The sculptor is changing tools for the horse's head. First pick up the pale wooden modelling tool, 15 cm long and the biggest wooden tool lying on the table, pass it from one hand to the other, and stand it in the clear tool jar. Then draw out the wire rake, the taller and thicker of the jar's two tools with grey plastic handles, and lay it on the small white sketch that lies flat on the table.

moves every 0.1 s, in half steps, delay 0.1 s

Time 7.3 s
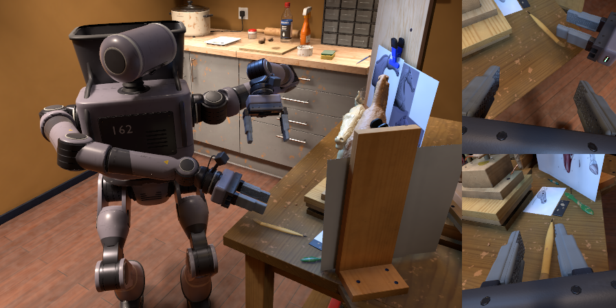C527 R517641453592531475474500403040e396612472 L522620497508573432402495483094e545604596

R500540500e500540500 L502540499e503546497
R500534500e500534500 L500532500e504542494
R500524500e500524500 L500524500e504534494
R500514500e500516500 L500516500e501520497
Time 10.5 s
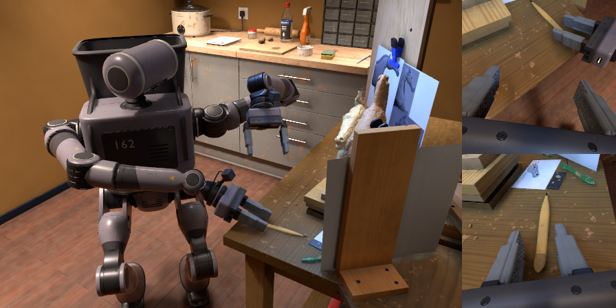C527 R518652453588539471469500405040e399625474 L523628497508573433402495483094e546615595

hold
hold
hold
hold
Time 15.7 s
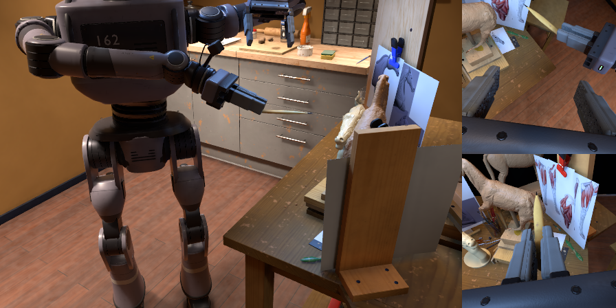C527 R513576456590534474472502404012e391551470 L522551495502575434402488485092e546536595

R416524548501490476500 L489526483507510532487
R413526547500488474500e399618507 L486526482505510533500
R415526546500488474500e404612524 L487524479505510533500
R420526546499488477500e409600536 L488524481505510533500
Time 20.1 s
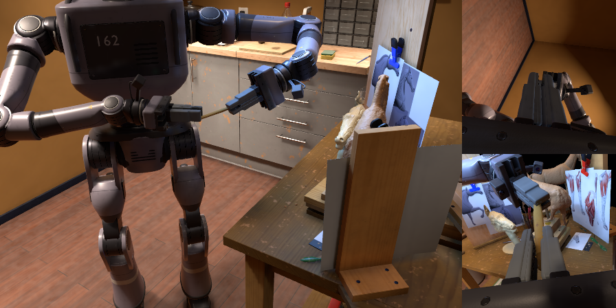C527 R478586475599502489489508401012e352592476 L495584470416537461461408497004e555554562

R500504500500500500533
hold
hold
hold
hold
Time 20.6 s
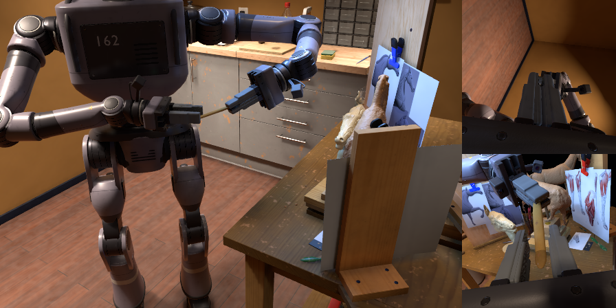C527 R478587475599502489488508401045e352593476 L495583470415536461462407497004e555554562

hold
hold
hold
R486500502 L516494498
R458498504 L543484495
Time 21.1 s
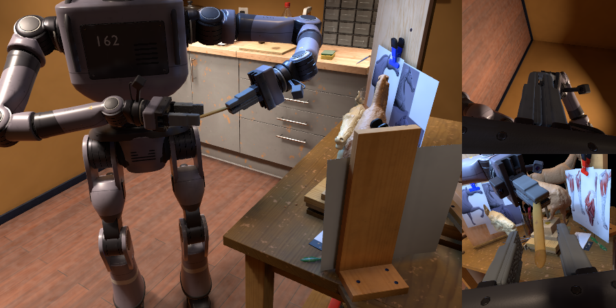C527 R477587475599502489489508401045e350593476 L496583470415536461462407497004e555554562

R434498501502502504515 L568472498500496496500
R417500493502506510500 L584468509503492486500
R410502481502510516500 L592470523504488479500
R407504469505514522500 L592472534506484472500
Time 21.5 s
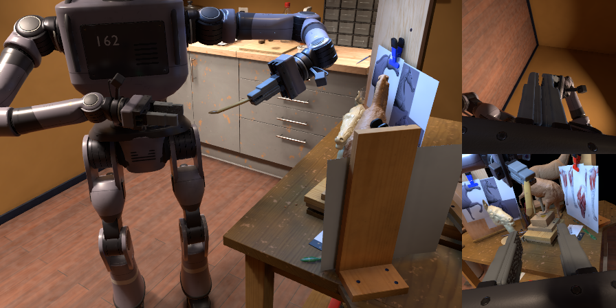C527 R460587473598509484484508402045e334586476 L514577471421544457454411493004e555550568

R408504460504516526500 L590472539509482468500
R406504456505518528500 L592472540509482468500
R407504458505518528500e429416512 L590474539509484468500
R405504459505518528500e431418522 L592472540509482468500
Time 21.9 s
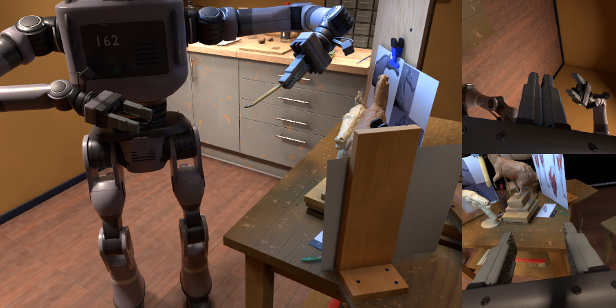C527 R439587464592529472469507405060e317568476 L534571480440563451436425481004e553545578

R408504460505518528500e440422527 L590472541509482468500
R408504460505518528500 L592474540508482466500e494496522
R416504463504514526500 L590480539508482466500e494500518
R426504468503512523500 L584488537509482468500
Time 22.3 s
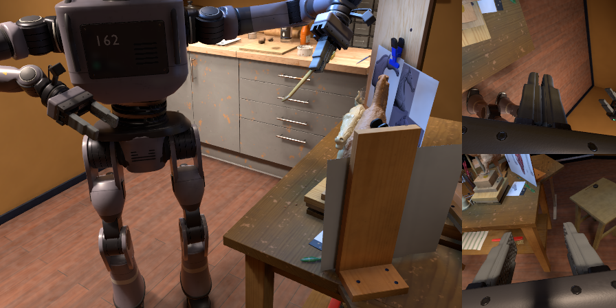C527 R420588456580547463457503410060e304553484 L554565489465578449424444467004e551543583

R447502476502510516500 L581496534507482469500
L576504531507482469500
R497500497 L573512530508482466500
L568520528508482466500
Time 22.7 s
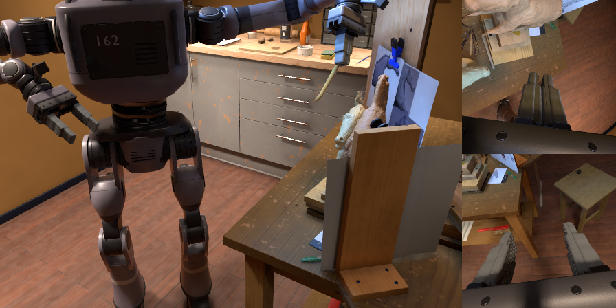C527 R413588454575553460453501412060e301549487 L571565497491586450418465454004e550541588

L565526527509480468500
R500500500 L563532526509480468500e489492522
L562536524507482469500e491494519
L566534523507484469500e493492514
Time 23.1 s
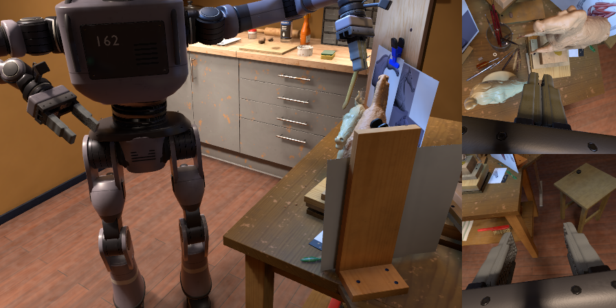C527 R413588453575553460453500412060e301549487 L585572503520588457420489441004e547539592

L566532514505486476500e500496500
L566530499
L552522489500498496500
L524510495
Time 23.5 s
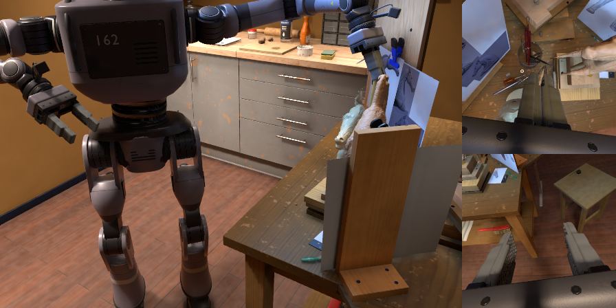C527 R413588453575553460453500412060e301549487 L599578503532586460423499436004e549539590

hold
hold
hold
L515514489
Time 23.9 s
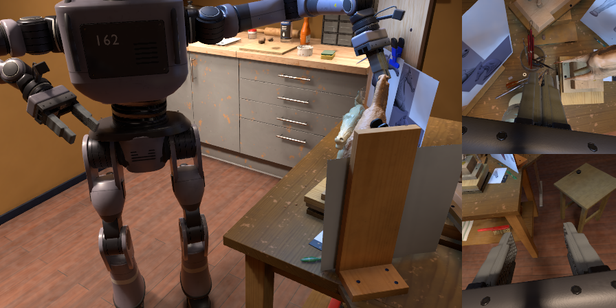C527 R413588453575553460453500412060e301549487 L599578503532586460423500436004e549539590

L530528479500498500500
L540540471
L545546468
L546550470
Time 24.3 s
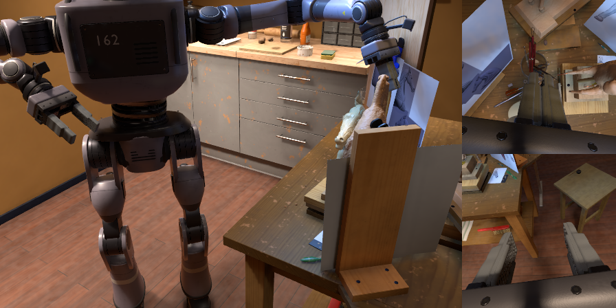C527 R413588453575553460453500412060e301549487 L607586498532586461423499436004e552543582

L544554471499498498500
L532562478
L520570485497498499500
L510572494
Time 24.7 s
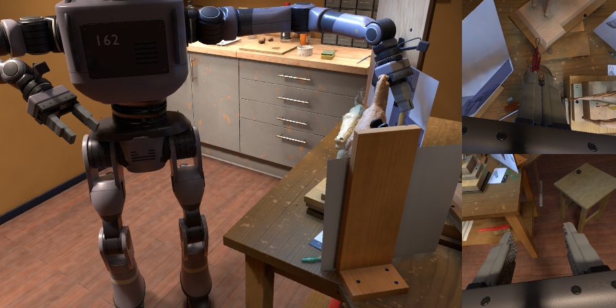C527 R413588453575553460453500412060e301549487 L614600493533586461424499435004e554547574

L502574499497500499500
L499574503496500500500
L499572503496498500500
L502560504497498499500
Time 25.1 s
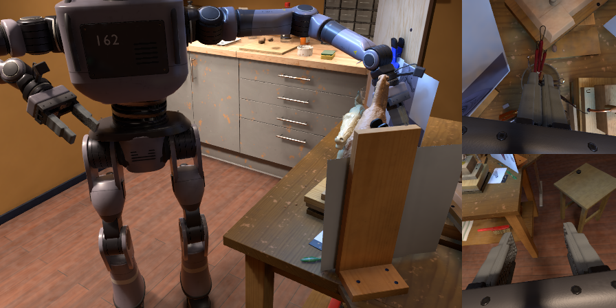C527 R413588453575553460453500412060e301549487 L615616493534585458424498435004e554549572

L500546504497500499500
L500534504497500499500
L501524502
L500520500
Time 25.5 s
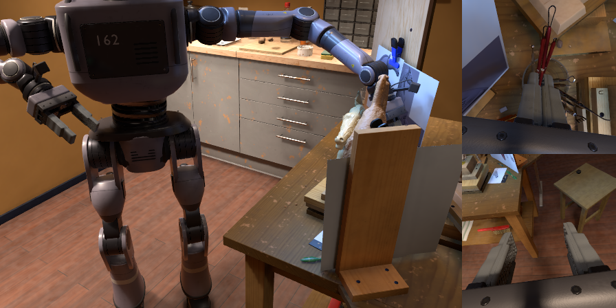C527 R413588453575553460453500412060e301549487 L615625494534584457424497435004e554551571

L498516501498500501500
L501510502
L501504502
hold
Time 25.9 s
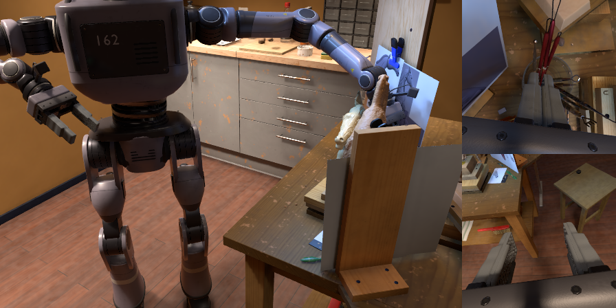C527 R413588453575553460453500412060e301549487 L615627495534583456424496435004e554551570

hold
L500504500
L500508500500500500517
hold
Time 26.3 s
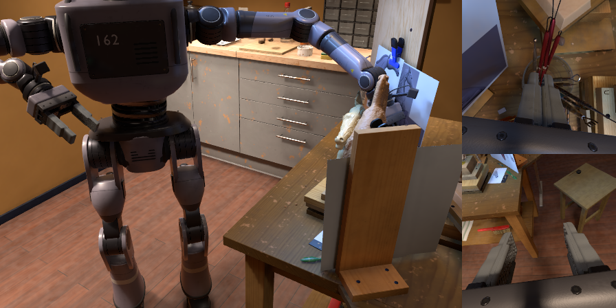C527 R413588453575553460453500412060e301549487 L614628495534583456424497435004e554552570

hold
hold
hold
hold
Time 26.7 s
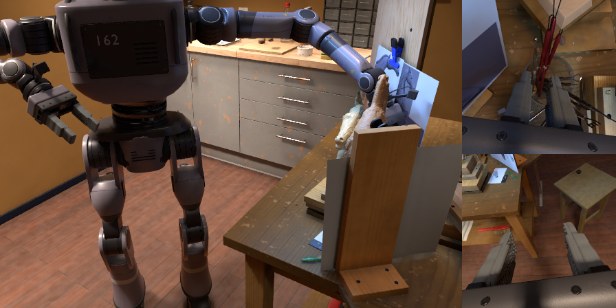C527 R413588453575553460453500412060e301549487 L614628495534583456424497435021e554552570

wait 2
L500496500
L500474500
L500448500
L497430503501508497500
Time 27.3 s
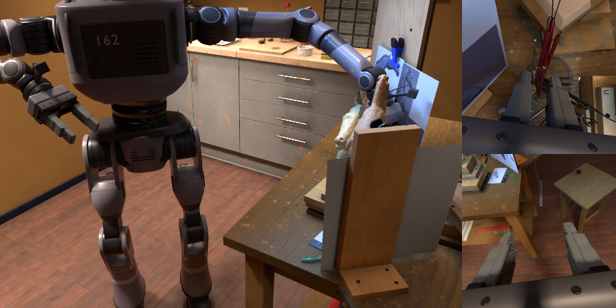C527 R413588453575553460453500412060e301549487 L614626494534583456424496435021e554551571

L493426505502518495500
L492444508503526492500
L492462508502534490500
L490472508502536488500
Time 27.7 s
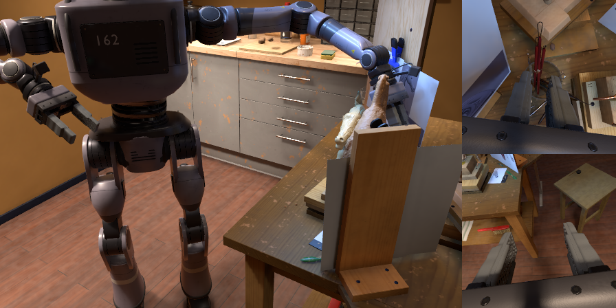C527 R413588453575553460453500412060e301549487 L613611495531583453415501447021e553545577

L490472508502536488500
L486478508502536490500
L482486503502536490500
L478498498502536490500
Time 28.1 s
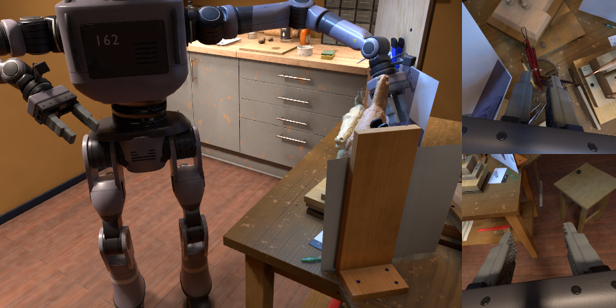C527 R413588453575553460453500412060e301549487 L611605497523581447405509472021e552543581

L474504495502534490500
L475506493501530491500
L481506495501524493500e500508504
L488504498500514496500
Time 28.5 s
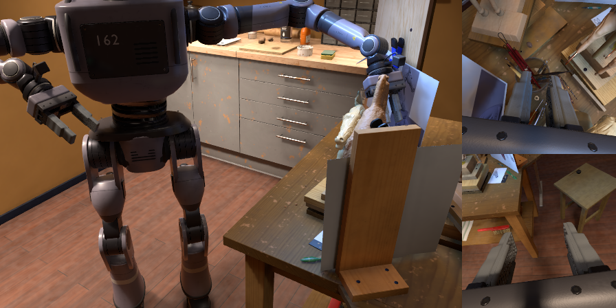C527 R413588453575553460453500412060e301549487 L605606496516581443401516495021e552543581

hold
hold
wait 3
L502502499
hold
